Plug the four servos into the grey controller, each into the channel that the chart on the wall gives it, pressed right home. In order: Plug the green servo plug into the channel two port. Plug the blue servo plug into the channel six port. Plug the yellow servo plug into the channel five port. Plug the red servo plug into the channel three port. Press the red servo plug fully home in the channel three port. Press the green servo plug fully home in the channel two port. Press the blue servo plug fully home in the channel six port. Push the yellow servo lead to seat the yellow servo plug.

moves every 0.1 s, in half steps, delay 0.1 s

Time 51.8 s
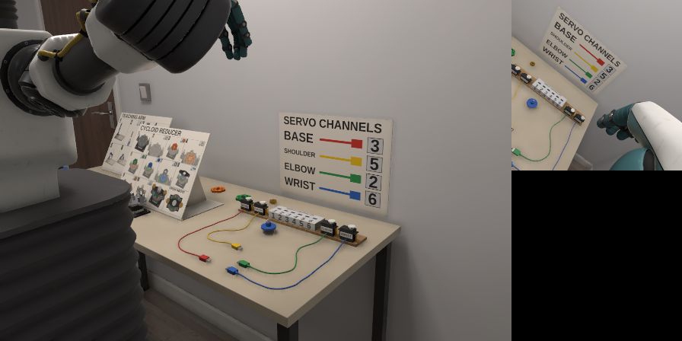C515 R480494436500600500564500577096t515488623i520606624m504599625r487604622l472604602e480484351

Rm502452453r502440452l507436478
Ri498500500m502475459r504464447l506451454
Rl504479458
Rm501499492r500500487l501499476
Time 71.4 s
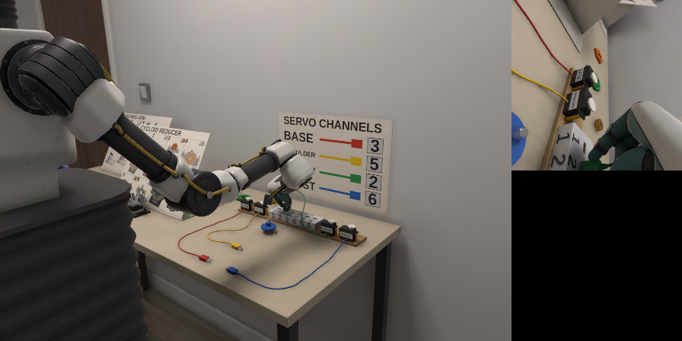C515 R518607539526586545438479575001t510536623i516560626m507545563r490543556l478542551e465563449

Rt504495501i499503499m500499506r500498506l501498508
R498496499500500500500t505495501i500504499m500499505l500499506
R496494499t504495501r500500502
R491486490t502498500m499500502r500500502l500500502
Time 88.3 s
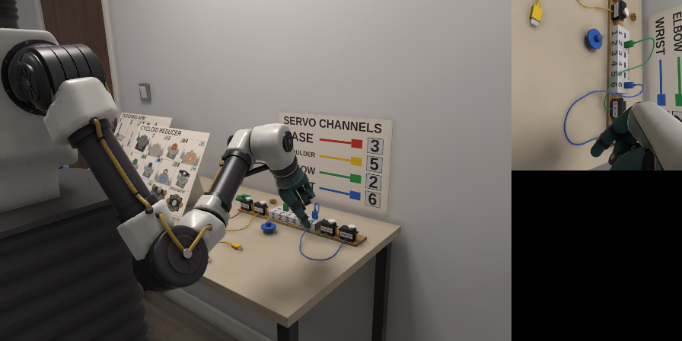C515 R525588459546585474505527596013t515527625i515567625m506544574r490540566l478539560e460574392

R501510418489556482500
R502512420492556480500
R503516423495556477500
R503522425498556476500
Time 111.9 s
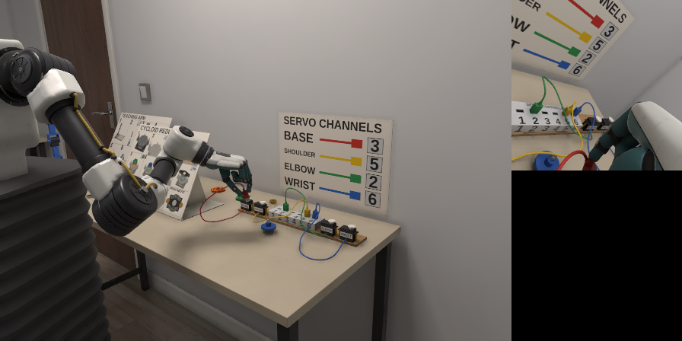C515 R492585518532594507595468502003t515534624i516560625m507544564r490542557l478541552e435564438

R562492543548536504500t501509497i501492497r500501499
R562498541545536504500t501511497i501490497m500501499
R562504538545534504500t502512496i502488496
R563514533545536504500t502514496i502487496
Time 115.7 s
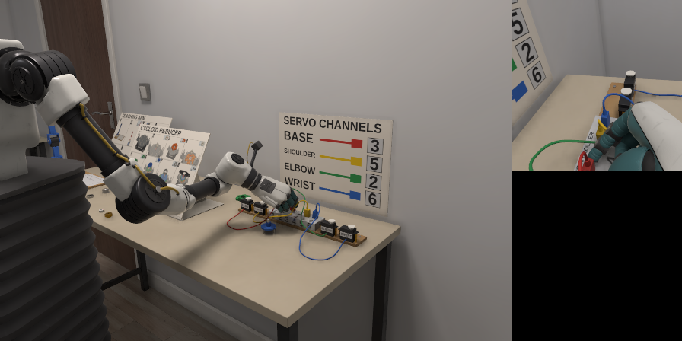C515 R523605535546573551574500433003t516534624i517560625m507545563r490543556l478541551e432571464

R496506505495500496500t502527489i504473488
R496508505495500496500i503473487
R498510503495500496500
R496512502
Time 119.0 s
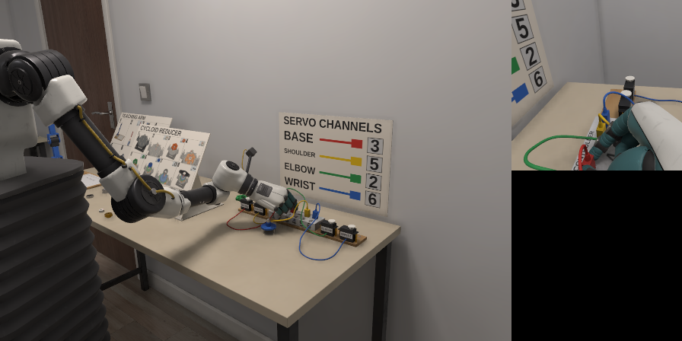C515 R523607535553572545573488433000t519538623i516562626m507545563r490543556l478541551e429573469

R499496502t499520491i504473488m499500502r500499502l500499501
R500494500t498505498i501489496m499498506r500498506l501499503
R501496498t497494501i499500499m500497508r500498505l501498507
R502496497t497493501i499502500m500499508r500498507l501499505
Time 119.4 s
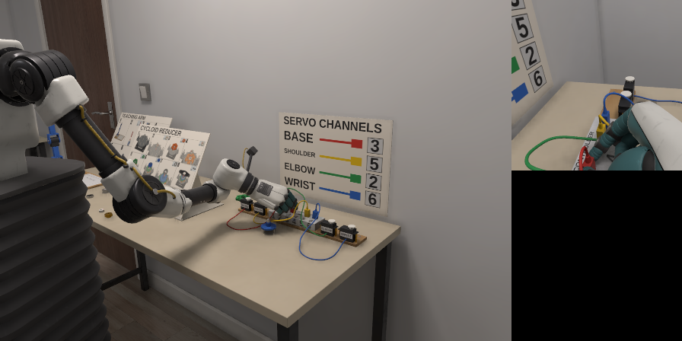C515 R523607535552573545573489433001t517536623i516561626m506544566r490541560l478540553e430573468

R502496497t497494501r500499505
R503492500504500505500t498494501m500501504l500500502
R500488503508498509500t498495501r500500502
R501482506510496510500l500500502
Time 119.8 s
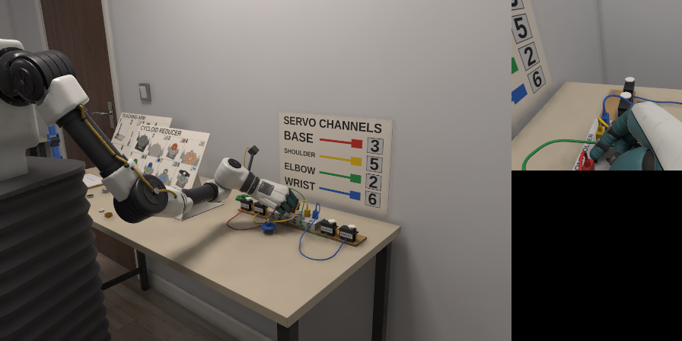C515 R524606535550573546574492433007t514531624i515563626m507543573r490540565l479539558e431572467

R499480504508496509500
R499484504505498506500
Rt501497501
Rt501497501
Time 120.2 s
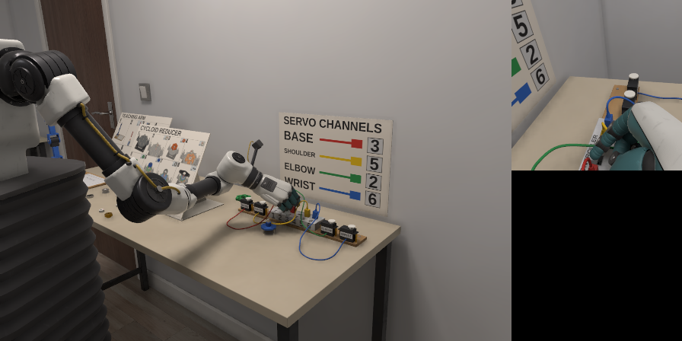C515 R524604535545573551575500434008t514530624i515563626m507544574r490540566l478540559e433571465

Rt502497501
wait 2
Rt501498500
R498498499t500505500i501495500
Rt500506499i501494499
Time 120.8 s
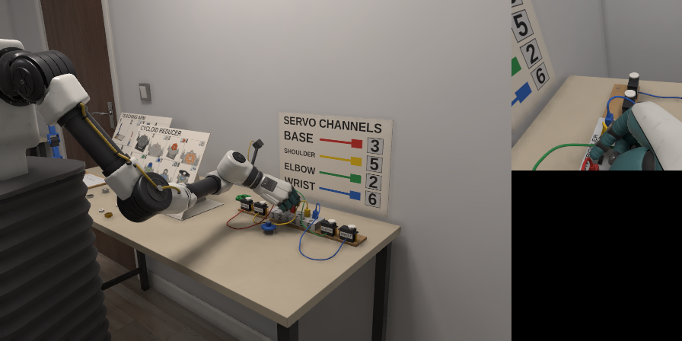C515 R524604536545573551575500434008t516530625i515563626m507544574r490540566l478540559e433571465

Rt500512497i502489497m500500497r500500498l501500498
R498496499t501518494i503484494r500500497
Rt499499500i499502500m500500501r500500501l500500501
R497498500500498497500t500502500i500498500m500500501r500500501l500500501
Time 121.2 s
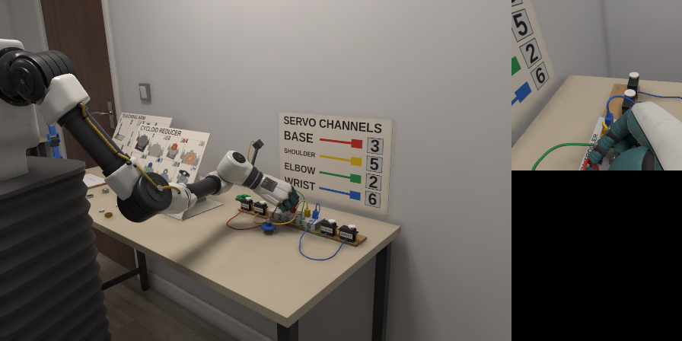C515 R524604535545573551575500434000t516539623i517555624m507544572r490540564l479540558e433571465

R496500499t501508497i501492497m500500498r500501498l500500499
R496504499497500498500t501513495i502486495r500500497
R496506499r500500497l501500497
R496508502498500499500t501511496i502489496m500500497r500500497l501501498
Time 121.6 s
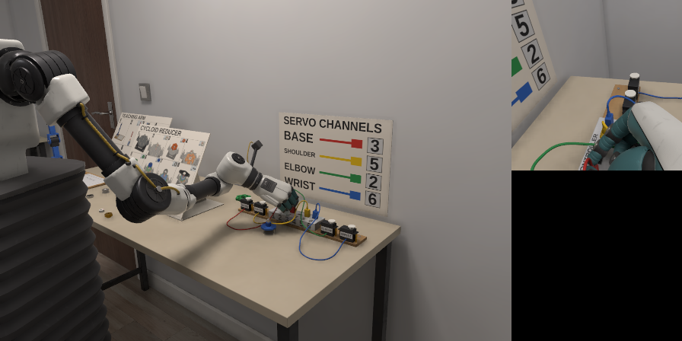C515 R524604535546573550576498434000t516539623i516555624m507544570r490540563l479540557e432571465

R496510502t500510497m500500497l501501498
R497514500t500509497i502490496m500500497r500500497l500500498
R497514500m500500497r500500497l500500498
Rt499507498i501491497m500500497l500500498
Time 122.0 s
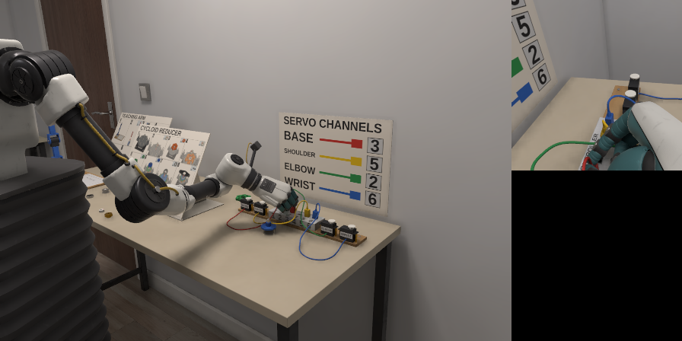C515 R524604536547572551576497435000t517540623i517555624m507544567r490540560l479540554e432571466

R497514500t499506498i501492497m500500497r500501497l500501498
Rl500501498
Rt499505498m500501498
Ri500493498r500501499l500501499
R498506499
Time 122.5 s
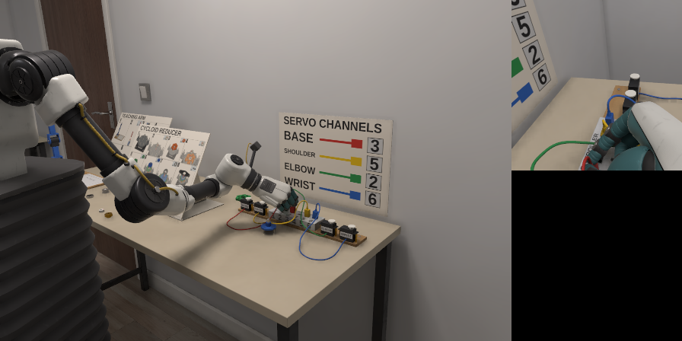C515 R524604536547572551576497435000t518540623i517555624m507544564r490541557l478541552e432571466

R497500498t499506498i501492497
R497496498t499504499i501495498m500500502r500500501l501499501
R495490496t498498501i499501500m500500504r500499506l501497503
R487488490t498495501i498505501m500498508l501498507
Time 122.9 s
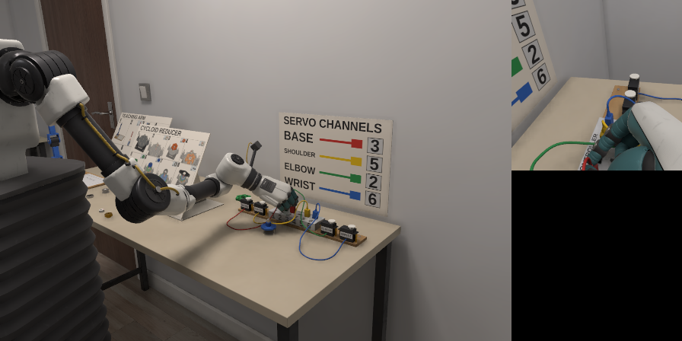C515 R524604535546573550576497435000t517539623i517555624m507545564r490541557l479541552e432571465

R478488486t498494501i498506501m499499509
R465488490502502501500t499495501l500500504
R460488499503502502500r500500502
R475494519t500499500m500500502l500500502
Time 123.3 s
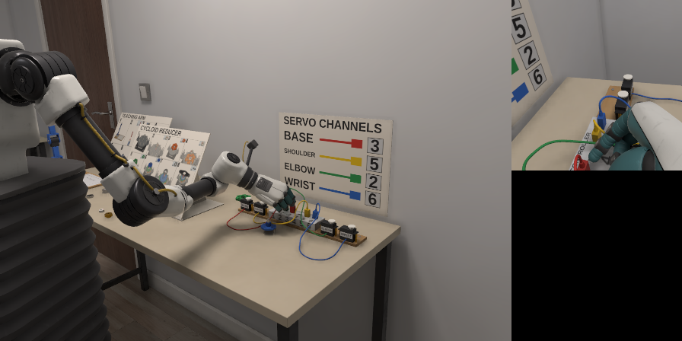C515 R519602533546573550575498434004t515533624i515561625m506543573r490541563l479539558e430572460

R494500534502500501500m500500501r500500502
R509502535r500500502l500500501
R512502524t500501500i500498500
R507500511t501505499i501495499m500500499
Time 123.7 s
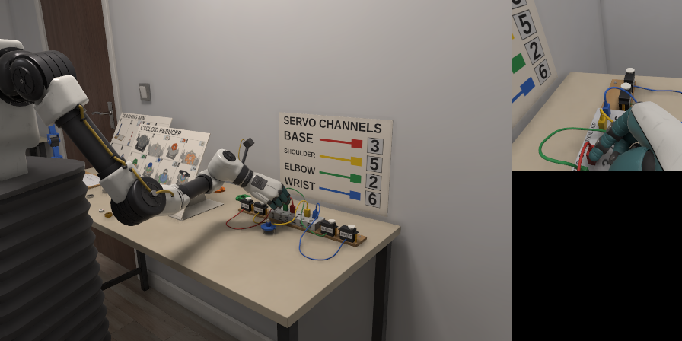C515 R518603539545573551575500434004t515533624i515561626m506543574r491540565l479539560e429573468

R500500503t500502500i500497500m500501500
R497504500t501505499i501494498m500500499l500500499
R497506500t501510497i502489496m500500497r499500497l500500497
R496508499t501514495i502485494l501500497
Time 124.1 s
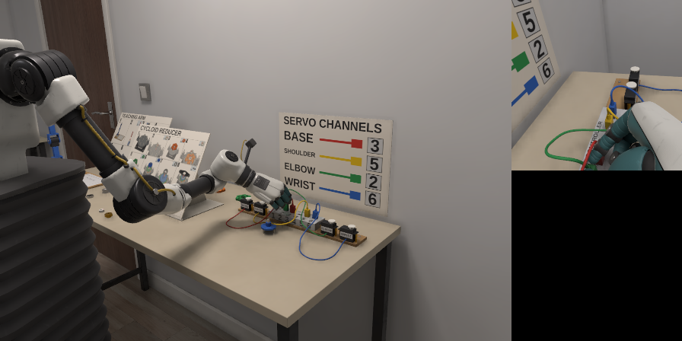C515 R519604540545573551575500434000t516537624i516556625m506544574r491540565l479539559e429573469

R496510499i502489496m500500497
R496514499i502488495m500500497r500500497l501501498
R494514501m500500497l501500498
Ri502488495m500500497r500500497l500500498
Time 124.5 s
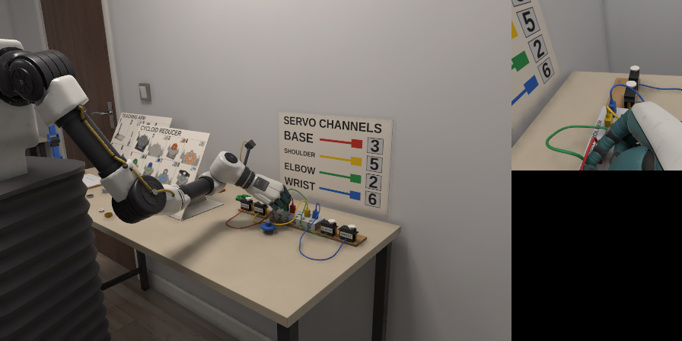C515 R519604540546572551575499434000t517540623i517555624m506544570r490540562l479540556e429573468

R496514502t500510497i502489496m500500497r500501497l500500498
Rt500509497m500500497l500500498
Ri501490496m500500497r500501497l500501498
R499512502t499506498i501491497m500500497l500501498
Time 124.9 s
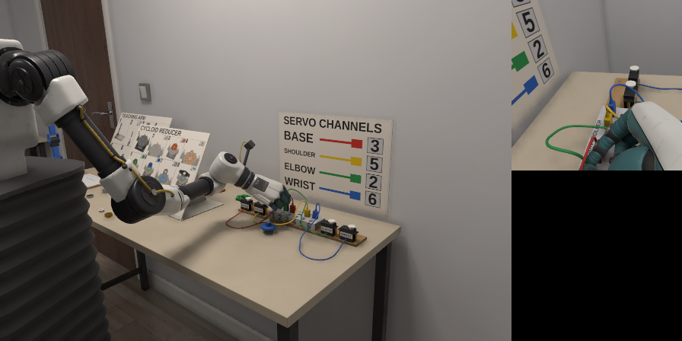C515 R519604540546572551575499434000t517540623i517555624m506544566r490541558l479540553e429573468

R499506502t499505498i501492497r500501498
R499500502i501493498
R500494500t499502500i500496499m500500501r500500501l500500501
R498490499t498497501i499502500m500500504r500499506l500499503
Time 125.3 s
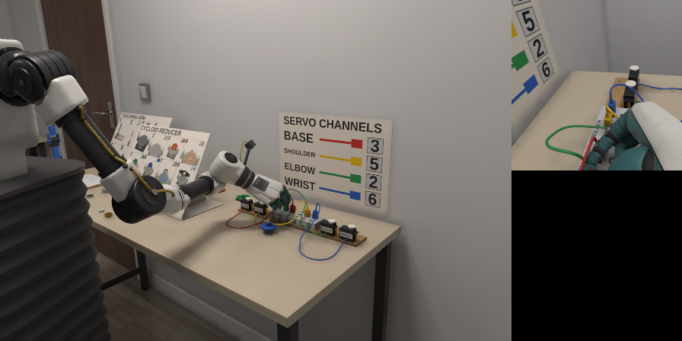C515 R519604540546573551575500434000t517539623i517555625m506544564r490542557l478541552e429573468

R490486490t499494501i499506501m500499509r500499505l501497505
R484482478t499493501i499507501l501498506
R485476463m500500505r500500502
R491468453t500497500m500500502r500500502l500501503
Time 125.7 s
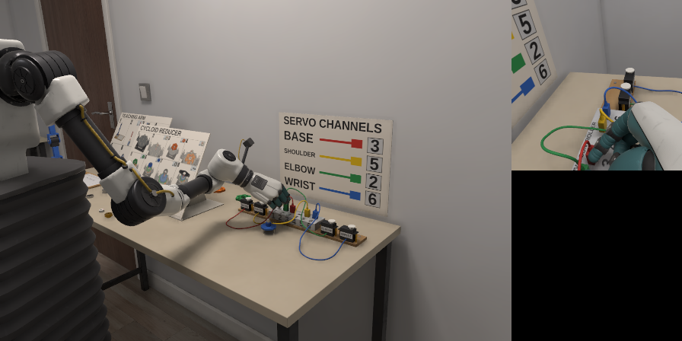C515 R517601536546573551575500434004t515533624i516561625m506543572r490541562l479538558e430573462

R506462444m500501502r500500502l500500501
R525462438r500500502l500500501
R550472442i500499500r500500502
R566488450
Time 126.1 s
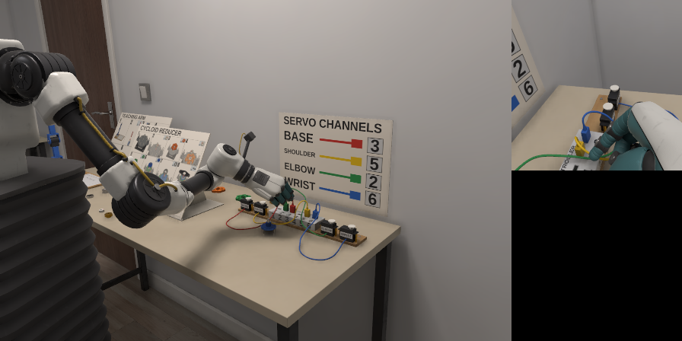C515 R522595523545573551575500434005t515532624i516562626m506544574r490541565l478539559e439564447

R570508466
R563526483
R549532502
R535532514
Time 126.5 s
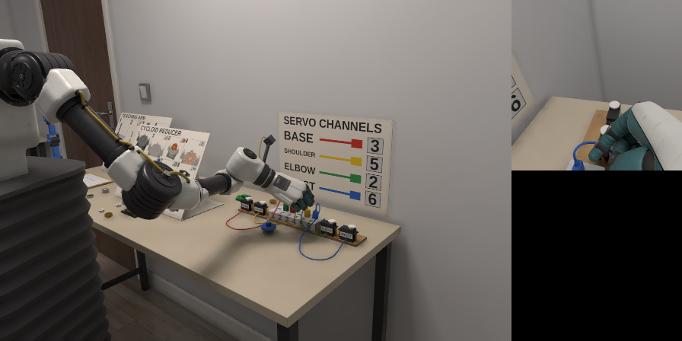C515 R535599519545573551575500434005t515532624i516561626m506544574r490541565l479539560e443561449

R521522519
R512512520t500503501i500497500
R506504512t500503500i500495499
R501504506t500503500i500498500
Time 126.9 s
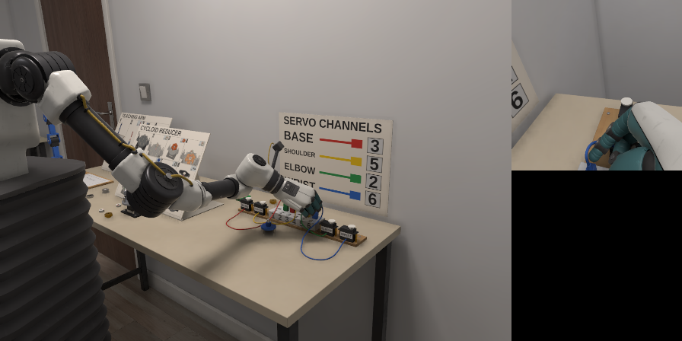C515 R539603522545573551575500434002t515534625i516559626m506544574r490541565l479539560e442564457

R497504500t500505498i501494498m500499499
R496506499t501510497i502489497m500500497r500500498l501501498
R496508499t501513496i502486495r500500497l501500497
R496510499t501510497i502490496m500500497
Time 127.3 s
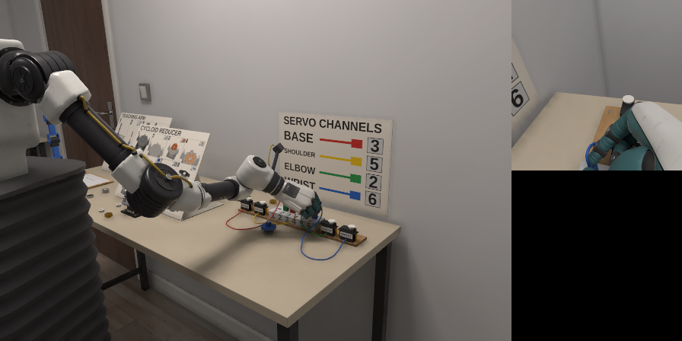C515 R539604522546573551575499434000t516538623i517554625m506544572r490541564l479539558e441564457

R494512501t500510497i501490496m500500497r500500497l501500497
R494514501t500507498i501492497m500500497r500500497
Rt499505498i500494498m500500497l501500498
Rt499503499i501495499m500500497r500500497l500500498
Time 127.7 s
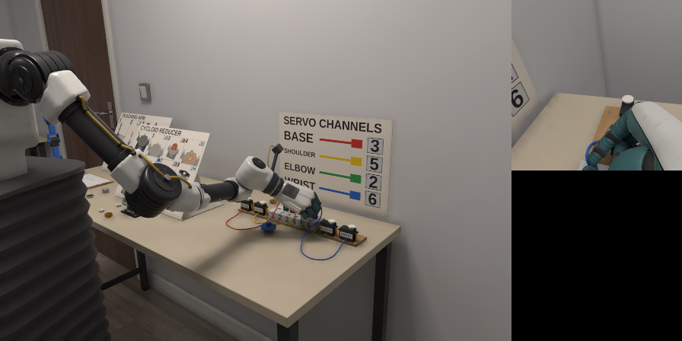C515 R539604522546572551575499434000t516538623i516555625m507544568r490541560l480539555e441564457

Rt499502499i500497499m500500497
Rt499501500i500498499r499501499l500501499
Rt499500500i500499500m500500501l500501500
R497508500r500501502l500501501
R497502500t499501500i500497500m500500502r500500502
R497496500t499500500i500499500m500500502l500500502
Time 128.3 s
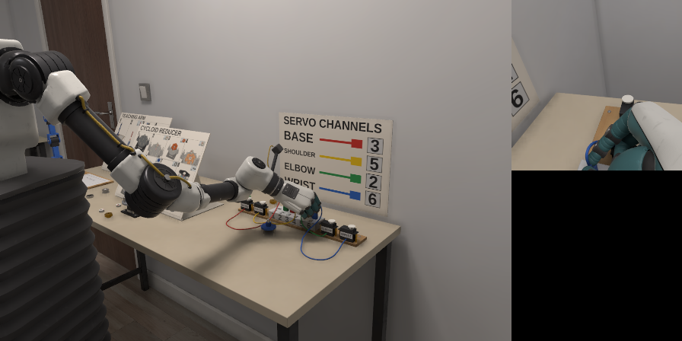C515 R539604522546572551575499434000t517538623i517554625m507544567r490541560l479540554e441564457

R497492500t498498500i499503500m500500502r500499503l501499502
R492488494t499496500i499506500m500500502r500498504l501498503
R484484485t499496501m500500502l501498503
R477480474i499505501m500500502r500500502l500500502
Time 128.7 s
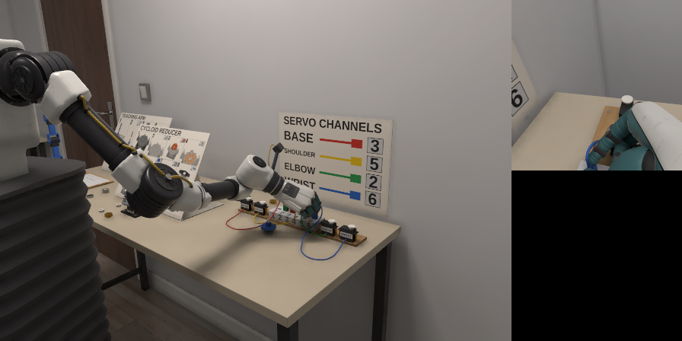C515 R538603521545573551575500434001t515535624i516557625m507544570r490540563l479539557e442563454

R471476470t500496500i499506500m500500502r500500502l500500501
R467468474496496499500t500494500i499507500m500500502r500501501l500501501
R462464483490492500500m500500502r500500501
R452458496484488498500
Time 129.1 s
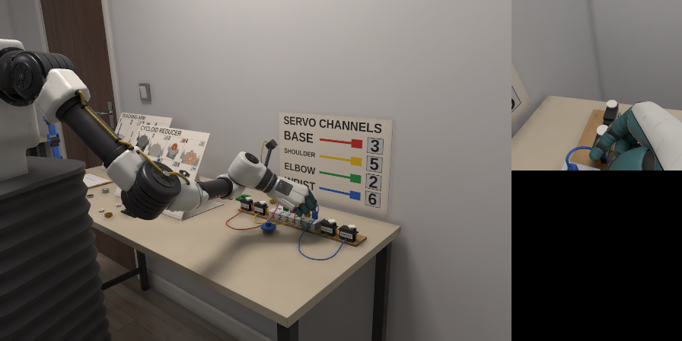C515 R532598516545574550576498435009t515530624i515564625m507544572r490540565l479539559e444558442

R441454507478484496500m500500501
R440454512475480496500
R447460510477482497500
R454468507481486498500
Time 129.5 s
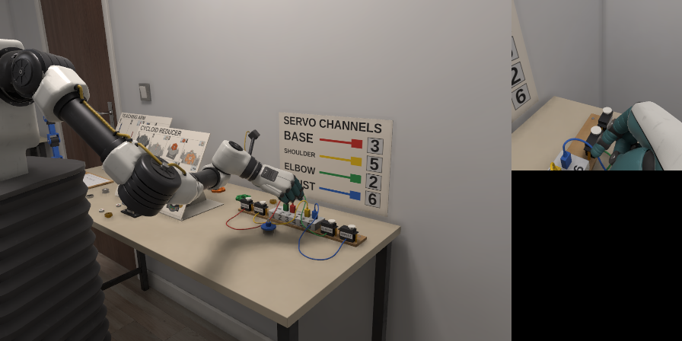C515 R521590516541580544583487446013t515527624i515566625m507544574r490540566l479539559e446553436

R464474505486490499500m499499501
R478484503493492499500
R489492501497496500500
hold
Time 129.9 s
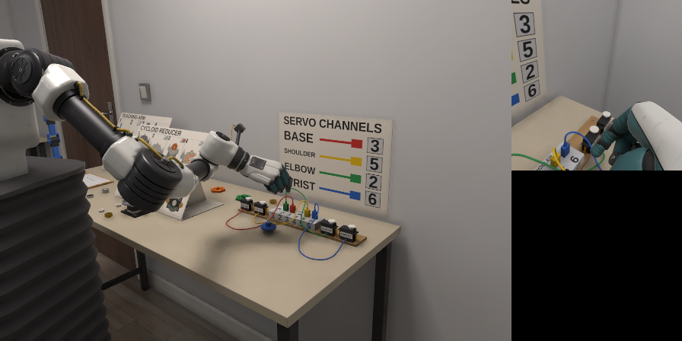C515 R515586517539583539586482453012t515527624i515566625m506543575r490540566l479539559e447550434

hold
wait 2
R499498502
R500498503
hold
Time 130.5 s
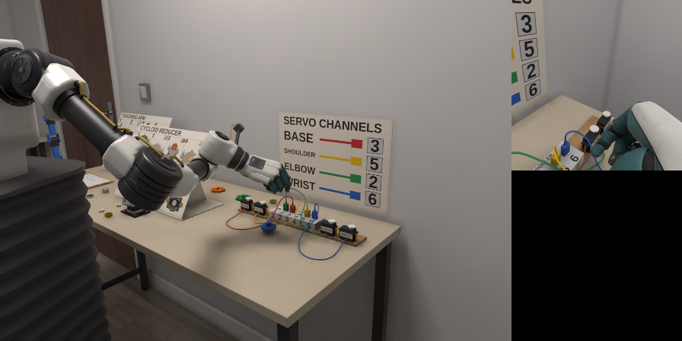C515 R515586517539583539586482453012t515527624i515566625m506543575r490540566l479539559e447551434

hold
hold
hold
hold
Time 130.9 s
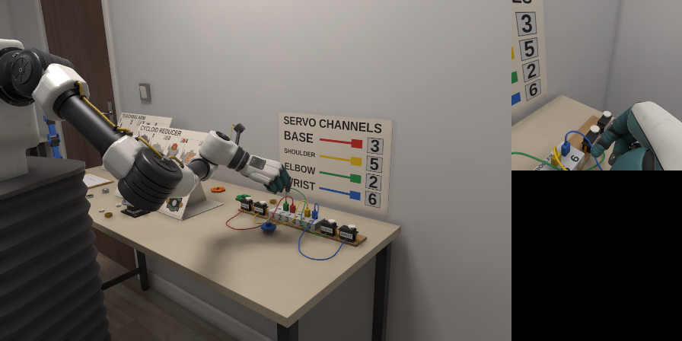C515 R515586517539583539586482453012t515527624i515566625m506543575r490540566l479539559e447551434

hold
hold
hold
hold
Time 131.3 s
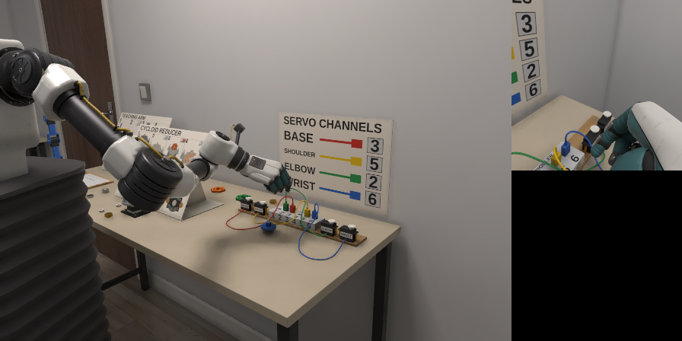C515 R515586517539583539586482453012t515527624i515566625m506543575r490540566l479539559e447551434

done
